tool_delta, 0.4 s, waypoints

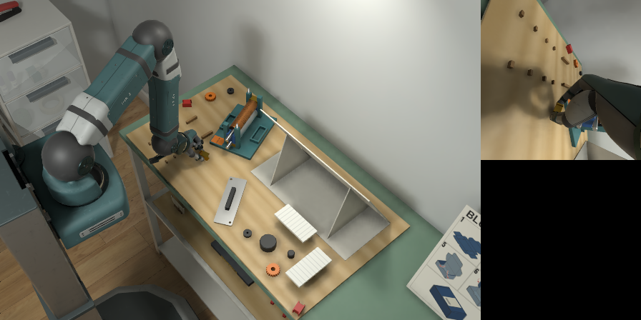R -162 1436 1161, 45 89 -2, 5 0 100, 7, tips 15 33 125, 15 64 125, 7 45 65. Base. Camera 1467, -2 78 62, 100 2 0

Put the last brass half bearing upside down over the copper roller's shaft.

R502501503505513513493t501506498i501494499m499500501 B500500500
